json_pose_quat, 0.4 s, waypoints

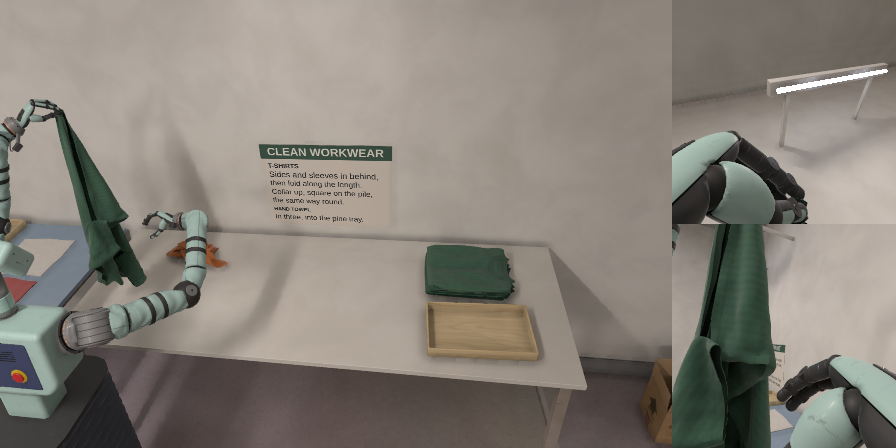R 557 -167 412, -32 77 -56, 65 60 46, 51, tips 13 8 104, 17 71 106, 4 72 106. L 531 11 882, 67 -69 -26, -18 19 -96, 0, tips 12 -31 105, 18 -44 106, 3 -41 107. Base. Camera -911 -1150 1449, 82 16 -55, 15 -99 -6
{"right": {"position": [0.557, -0.167, 0.412], "rotation": [0.300, -0.259, -0.843, -0.363], "gripper": 0.051, "thumb": [0.013, 0.008, 0.104], "index": [0.017, 0.071, 0.106], "middle": [0.004, 0.072, 0.106]}, "left": {"position": [0.531, 0.011, 0.882], "rotation": [0.229, -0.298, 0.737, -0.562], "gripper": 0.000, "thumb": [0.012, -0.031, 0.105], "index": [0.018, -0.044, 0.106], "middle": [0.003, -0.041, 0.107]}, "base": [0.000, 0.000, 0.000]}

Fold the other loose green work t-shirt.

{"right": {"position": [0.568, -0.137, 0.390], "rotation": [0.431, -0.278, -0.796, -0.323], "thumb": [0.013, 0.007, 0.104], "middle": [0.004, 0.071, 0.106]}, "left": {"thumb": [0.019, -0.071, 0.078], "index": [0.015, -0.016, 0.088], "middle": [0.005, -0.024, 0.095]}}
